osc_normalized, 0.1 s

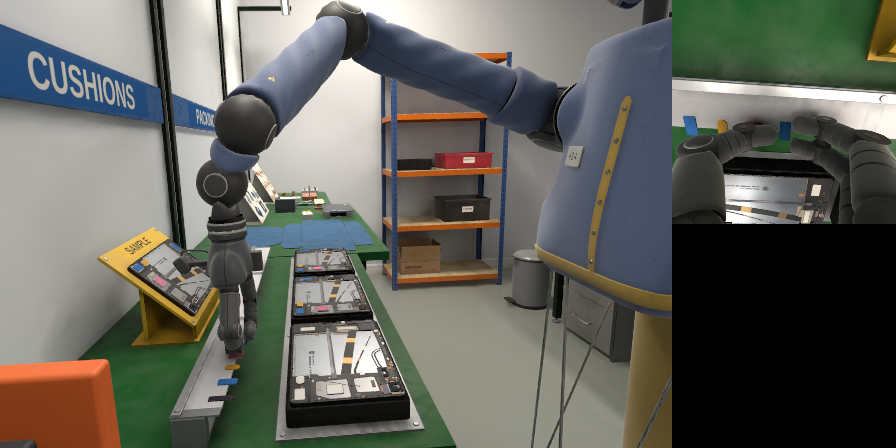R 811 105 847, -3 0 -100, 1 -100 0, 15, tips 0 -20 158, 15 18 160, -15 18 160. Base. Camera 692 769 1163, -7 -98 -18, -100 7 -3

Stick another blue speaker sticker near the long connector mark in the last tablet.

[0.000, 0.000, 0.000, 0.000, 0.000, 0.000, 0.91, 0.000, 0.015, 0.000, 0.000, -0.013, -0.001, 0.000, -0.015, 0.000, 0.000, 0.000, 0.000]
